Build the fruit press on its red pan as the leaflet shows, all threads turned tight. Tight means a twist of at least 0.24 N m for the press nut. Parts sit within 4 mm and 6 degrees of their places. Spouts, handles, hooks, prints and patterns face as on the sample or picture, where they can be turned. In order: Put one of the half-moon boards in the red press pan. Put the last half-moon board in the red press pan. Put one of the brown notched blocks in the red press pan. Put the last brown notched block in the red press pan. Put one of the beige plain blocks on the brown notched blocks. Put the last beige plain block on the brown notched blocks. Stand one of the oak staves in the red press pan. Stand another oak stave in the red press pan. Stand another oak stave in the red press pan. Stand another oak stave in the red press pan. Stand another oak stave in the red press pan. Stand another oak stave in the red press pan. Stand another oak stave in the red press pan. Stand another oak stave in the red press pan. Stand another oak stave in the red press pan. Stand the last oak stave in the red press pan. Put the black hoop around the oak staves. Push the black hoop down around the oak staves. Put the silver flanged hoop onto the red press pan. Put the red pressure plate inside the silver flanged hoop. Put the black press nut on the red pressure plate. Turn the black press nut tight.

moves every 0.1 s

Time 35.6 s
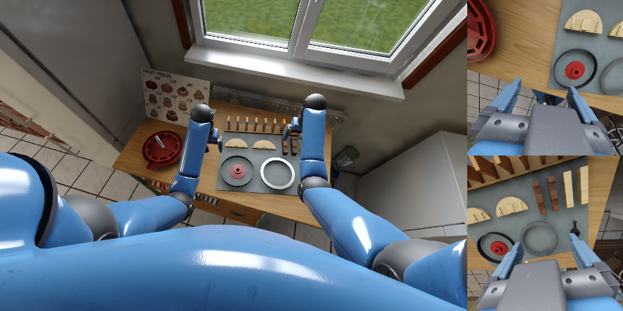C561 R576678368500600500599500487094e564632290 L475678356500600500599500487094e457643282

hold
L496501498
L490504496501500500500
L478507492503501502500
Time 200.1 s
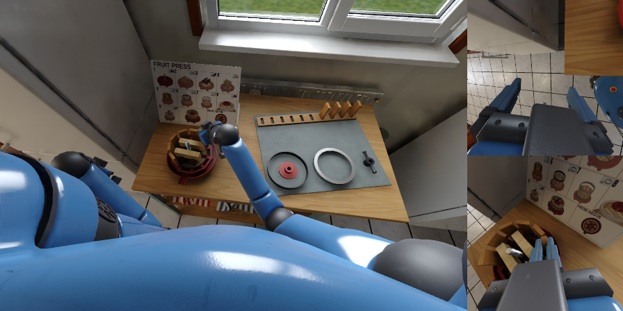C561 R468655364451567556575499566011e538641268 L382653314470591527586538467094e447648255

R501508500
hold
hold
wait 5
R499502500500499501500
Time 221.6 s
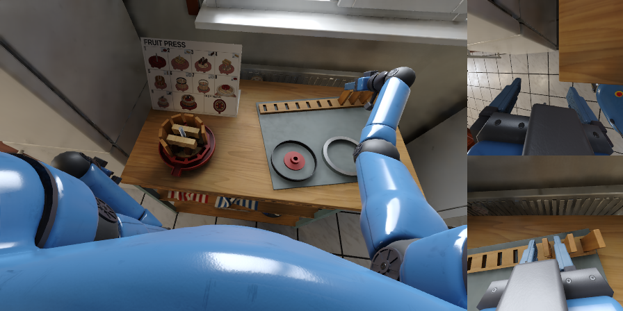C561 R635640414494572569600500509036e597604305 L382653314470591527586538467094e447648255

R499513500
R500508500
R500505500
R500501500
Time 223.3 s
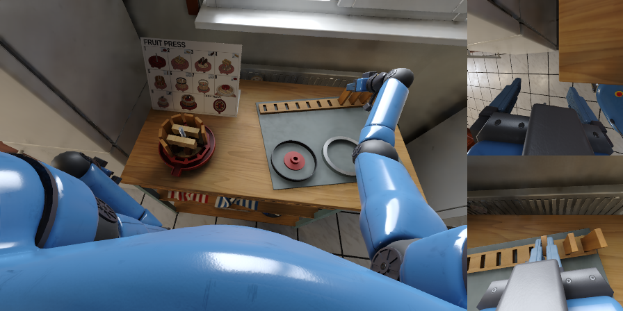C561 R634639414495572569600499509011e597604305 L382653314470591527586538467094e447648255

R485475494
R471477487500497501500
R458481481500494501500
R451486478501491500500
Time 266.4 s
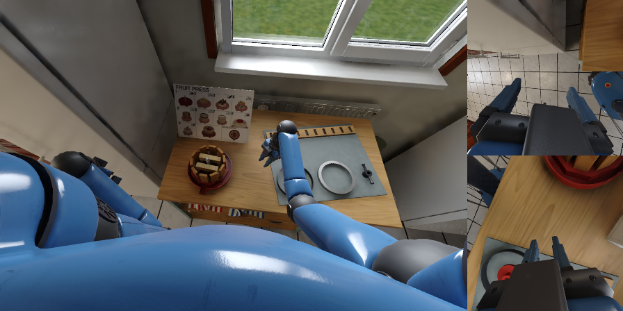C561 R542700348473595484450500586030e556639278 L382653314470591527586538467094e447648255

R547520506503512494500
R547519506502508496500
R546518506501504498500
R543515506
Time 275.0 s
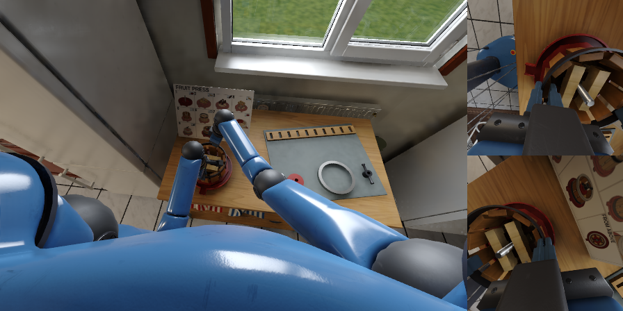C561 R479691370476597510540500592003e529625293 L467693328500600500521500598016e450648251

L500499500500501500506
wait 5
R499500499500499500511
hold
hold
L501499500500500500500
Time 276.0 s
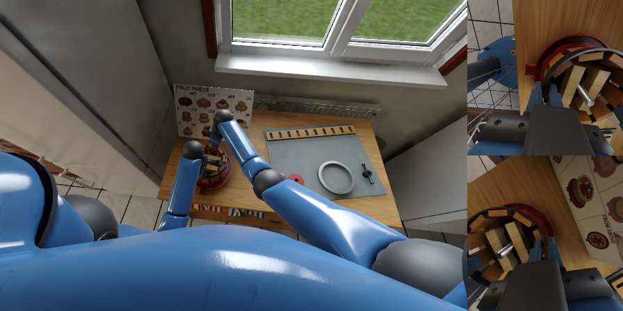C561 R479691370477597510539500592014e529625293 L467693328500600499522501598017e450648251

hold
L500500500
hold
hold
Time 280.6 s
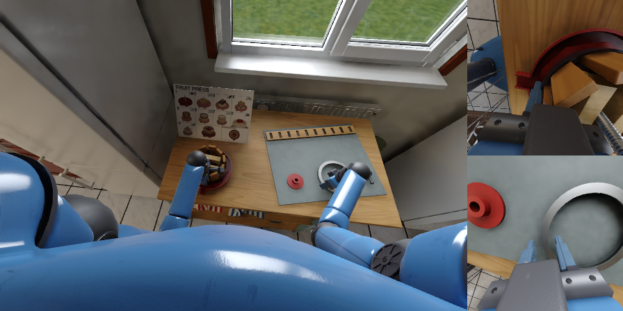C561 R618716326491599513586501551040e573645258 L467712329500600500522500598018e449648251

R500508501501500499500 L499500498
R499504500
hold
L499500499501500500507
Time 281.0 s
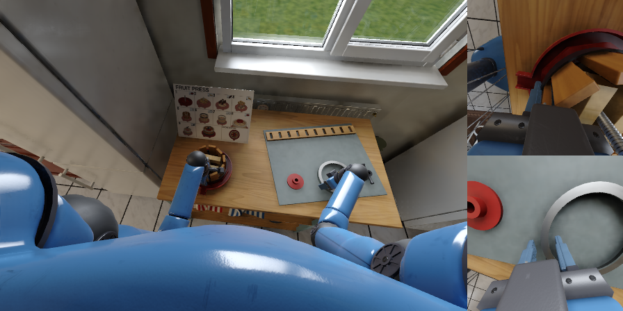C561 R618719326492599514586500551040e572645257 L467712328500600499522501598018e449648250

R500499500500500500460 L499500499501500500510
L499500500500500500503
hold
hold
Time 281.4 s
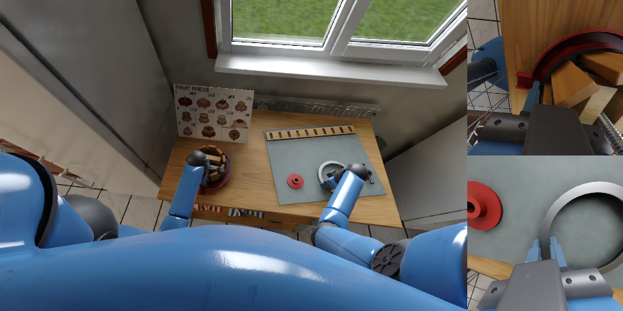C561 R618719326492599514586500551016e572645257 L466712328500600499522501598028e449648251

hold
hold
R500499500 L500498499
R500492500 L501492499
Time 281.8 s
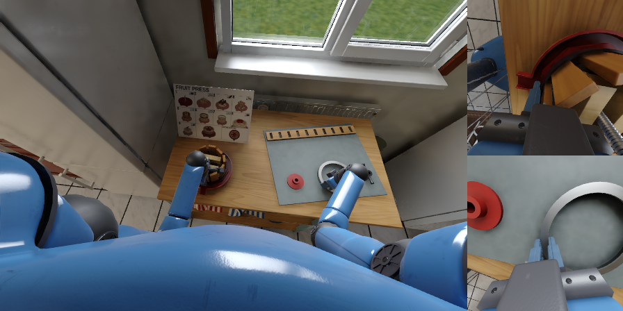C561 R618718326492599513586500551015e573645257 L466711328500600499522501598021e449648250

R500483500 L500484500
R499473500 L500477500
R493467500501499499500 L500473500
R479465501501495499500 L499471499
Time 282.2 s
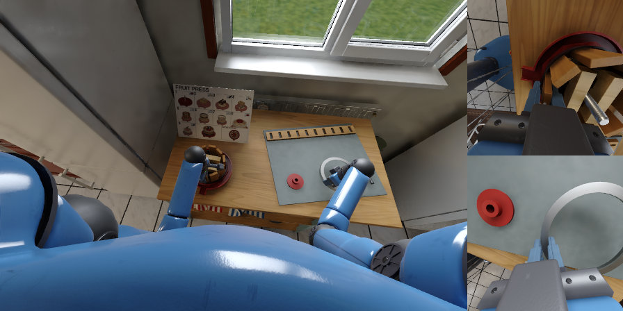C561 R616706326492599514585500552015e571645256 L467700328500600500522500598021e449648250

R465466501500490500500 L499471499500500500515
R457471501500485500500 L499474500
R453477502501482500500 L497477500
R450482503501481500500 L486482500
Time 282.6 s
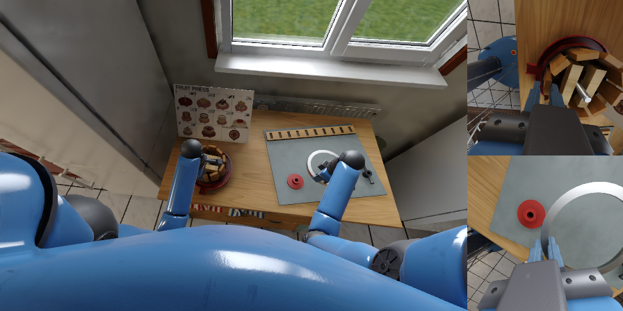C561 R596695327489599511571500571015e565647252 L465689328500600500522500598027e450648251

R449484503500481500500 L472488499
R449486503500481500500 L458493497500502500500
R449487504501480500500 L449496495500505501500
R448489504501480500500 L446499493500509501500
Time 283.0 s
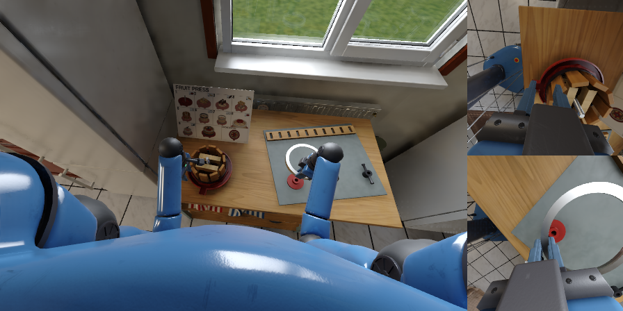C561 R574689328486599507547501588015e560648249 L446686327500600500527500596036e450648250

R448489503501481500500 L445501492500512500500
R448490503501481500500 L445504490500513500500
R448490504501481500500 L446506488500513501485
R448490504501481501500 L448509485500513501500
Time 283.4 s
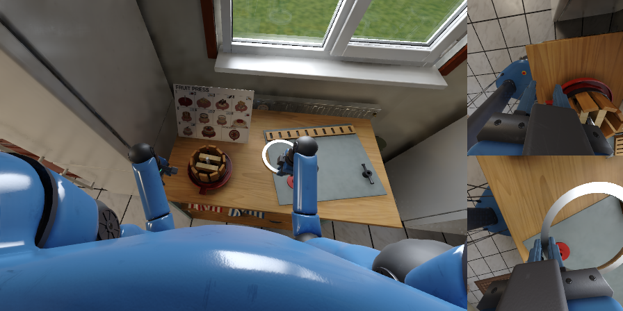C561 R551685330485599502519501598015e557648250 L422688322501600500545500589036e451648250

R448490504502481501500 L449512482500514501500
R448490504503481501500 L450513478500514501500
R448490503503481501500 L452513476500513501514
R448491503503481501500 L455510478500512501500
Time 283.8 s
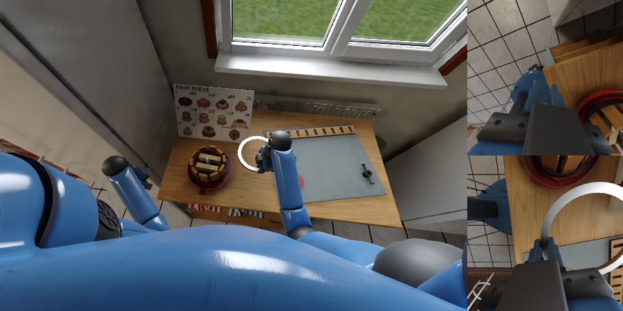C561 R529681331484599500490499599015e554647255 L401694312501600500562499579021e451648251

R448491503503481501500 L459507481499510501500
R448491502502481501500 L469505486499506501500
R448491502502481501500 L481503492
R448492502502481501500 L491501497
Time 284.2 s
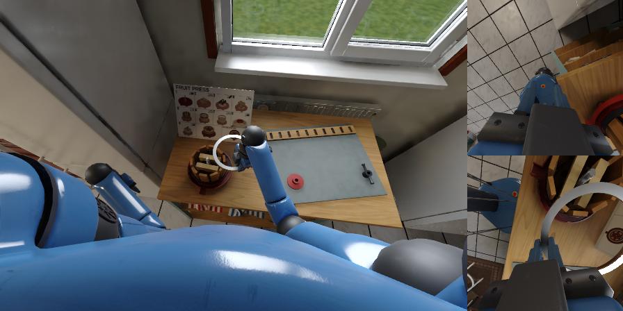C561 R506678332484599497461497592015e547644263 L390696307500600500567500574036e448648254

R448494500501482501500 L498500499
R450497499499485500500
R455502499498490499500
R469511499499495499500
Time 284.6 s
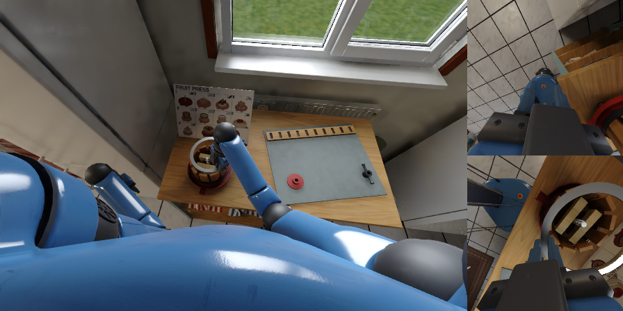C561 R485678331487599490444501583015e536640271 L389696307500600499567500574036e448648254

R484519500501498500500
R495520500
R499515500
R500507500
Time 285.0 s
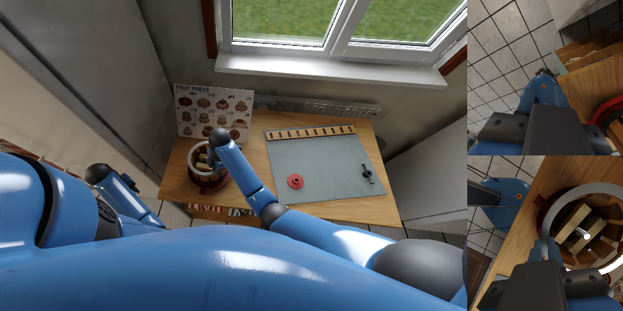C561 R483686331488599490443501582015e534639271 L389696307500600499567501574036e448648254

hold
R500499500
hold
R500499501501500501500
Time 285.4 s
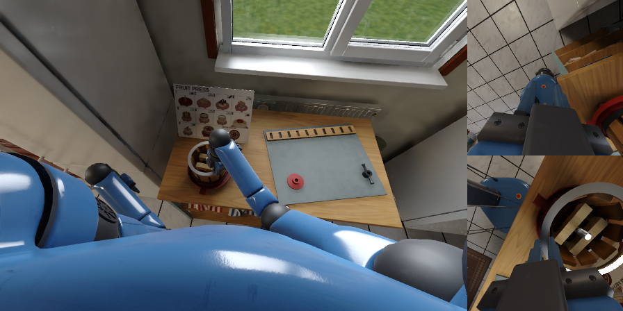C561 R483687331488599491443501582015e535639271 L389696307500600499567501574036e448648254

hold
hold
R500498500501500501500
hold
hold
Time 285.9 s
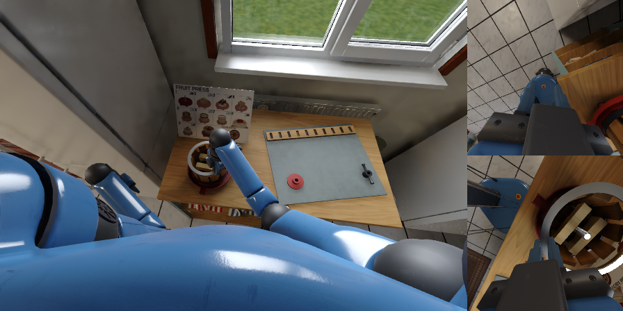C561 R483686331487599491443500582015e535639271 L389696307500600499567501574036e448648254

R499500499
R499502498502500501500
R500504498
R500505499
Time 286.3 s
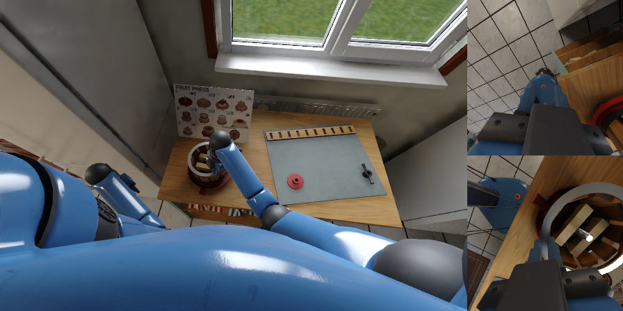C561 R483688331487599492443499582015e535640270 L389696307500600499567501574036e448648254

R500505500
R500504501
R500504501500500500500
R500503500499500500500
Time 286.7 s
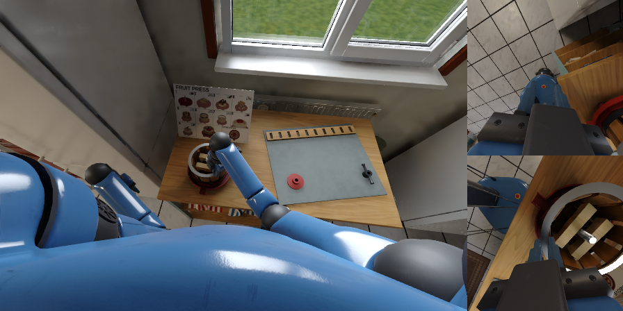C561 R483691331487599491443500582015e535640270 L389696307500600499567501574036e448648254

hold
hold
hold
R500500500500500500511
hold
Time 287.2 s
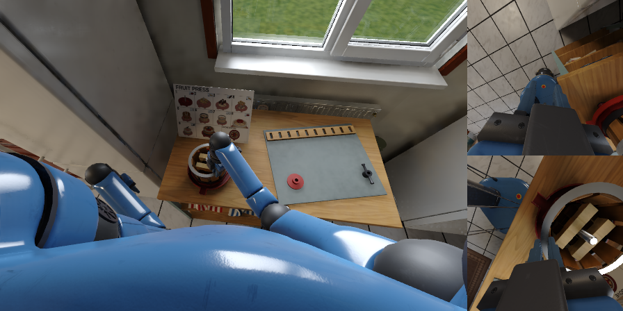C561 R483691331488599490443502582015e535639271 L389696307500600499567501574036e448648254

hold
hold
hold
R500500499
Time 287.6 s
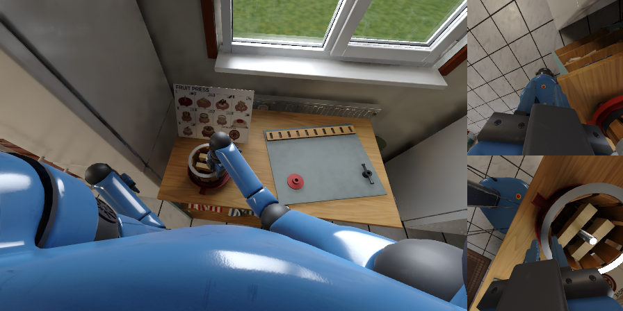C561 R483691331487599490443501582026e535639271 L389696307500600499567501574036e448648254

R500496499
R501489500
R510484500
R525481501
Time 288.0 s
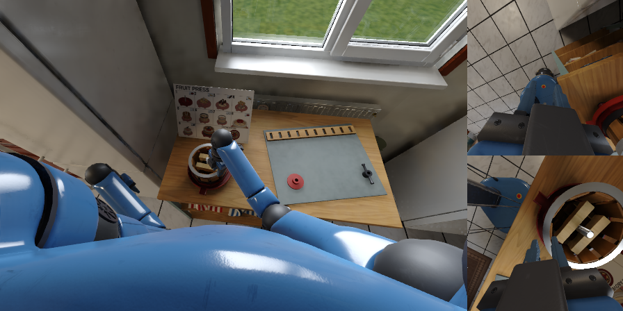C561 R486686331487599490443501582026e536640270 L390696307500600499567500574036e448648254

R539486502500500500536
R548495502
R552504501499501501500
R552510501
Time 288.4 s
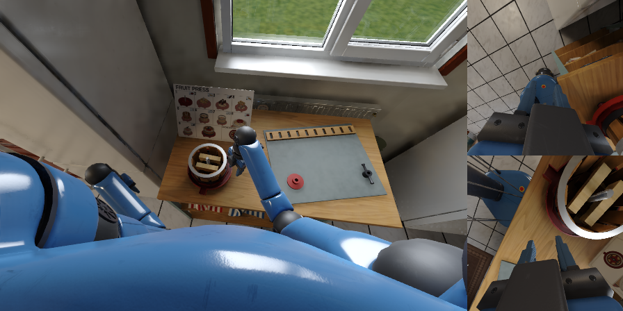C561 R507685332486598490444500583049e544643266 L389696307500600499567500574036e447648254

R552514501
R551516500500501500500
R549518500
R549519501500501500500
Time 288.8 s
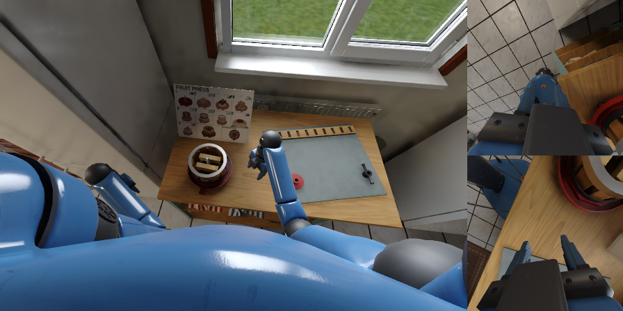C561 R529692332485598490445500583062e552646260 L389696307500600499567500574036e448648254

R550520500
R550520500500500500500
R550520500500500501500
R550518501500501501500
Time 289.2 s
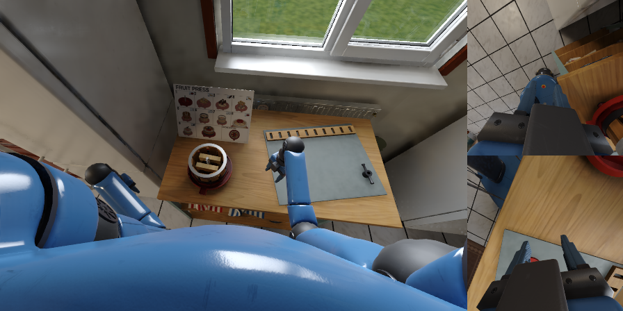C561 R552701332483598489445499584062e557646258 L389696307500600499567500574036e448648254

R550516501
R551515501
R549514500499501500500
R545511500
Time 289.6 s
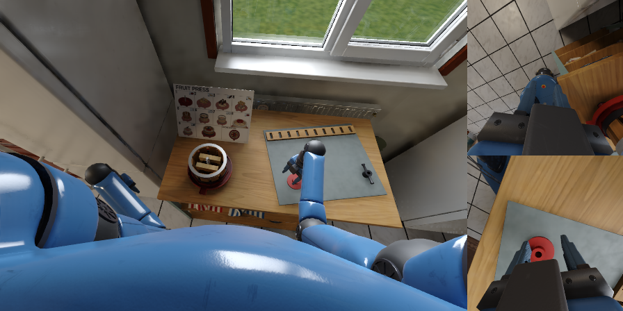C561 R574708332482598489447500585062e562645261 L389696307500600499567500574036e448648254

R537508500
R524506499
R513503499
hold
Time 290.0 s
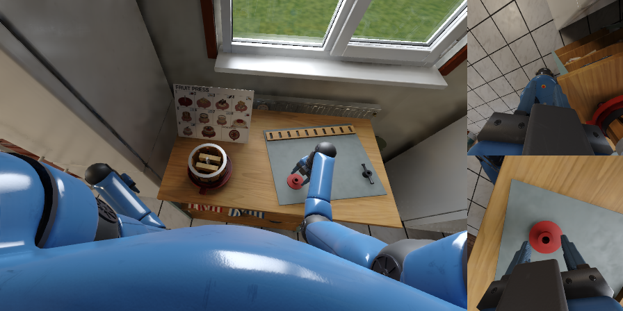C561 R583710331482598489447500585062e566644263 L389696307500600499567501574036e448648254

hold
hold
hold
hold
R500505500
